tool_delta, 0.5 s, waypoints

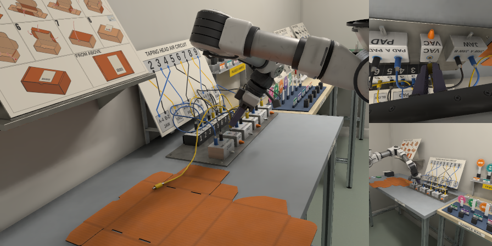R 133 371 1128, -56 82 10, -17 1 -99, 10. Base. Camera 458, -3 30 95, 100 9 0

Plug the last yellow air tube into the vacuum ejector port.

R510500526500498500490
